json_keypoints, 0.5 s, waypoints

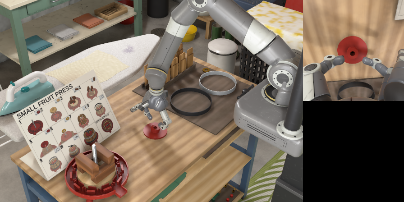R 544 155 52, 3 0 -100, 100 -8 3, 48, tips 0 -36 158, 30 124 157, 0 35 160, -30 122 159. Base. Camera -435 1197 1266, 55 -57 -61, -72 -69 0
{"arm": {"points": [539.7, 155.9, 171.5, 509.7, 157.9, 50.5, 577.3, 152.8, 52.6], "thumb": [0.0, -36.4, 157.6], "index": [30.3, 124.1, 157.4], "middle": [0.0, 34.8, 160.3], "ring": [-30.3, 122.1, 159.4]}, "base": [0.0, 0.0, 0.000]}

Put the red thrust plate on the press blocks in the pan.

{"arm": {"points": [539.3, 158.4, 132.6, 509.5, 160.7, 11.5, 577.3, 155.0, 13.9], "thumb": [0.0, -36.4, 158.2], "index": [30.3, 124.5, 157.0], "middle": [0.0, 35.0, 160.2], "ring": [-30.3, 124.5, 157.0]}}
